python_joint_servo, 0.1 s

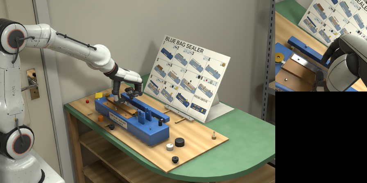R joints -11 3 120 -26 23 22, 615 99 89, 3 0 -100, 100 -1 3, 11, tips 24 43 155, 25 90 157, 9 61 105, -14 58 93, -31 55 84. Torso joints 457. Base. Camera -321 -1293 960, 52 73 -44, 80 -60 -5
arm.servo_j([-0.185, 0.049, 2.102, -0.452, 0.400, 0.384])
arm.gripper.move(0.011)
arm.move_thumb(0.024, 0.043, 0.155)
arm.move_index(0.025, 0.090, 0.157)
arm.move_middle(0.009, 0.061, 0.105)
arm.move_ring(-0.014, 0.058, 0.093)
arm.move_little(-0.031, 0.055, 0.084)
torso.move(0.457)
base.move(0.000, 0.000, 0.000)

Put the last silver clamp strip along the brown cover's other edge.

arm.servo_j([-0.187, 0.046, 2.100, -0.451, 0.407, 0.379])
arm.move_index(0.025, 0.090, 0.156)
arm.move_middle(0.009, 0.062, 0.105)
arm.move_ring(-0.014, 0.057, 0.094)
arm.move_little(-0.030, 0.056, 0.085)
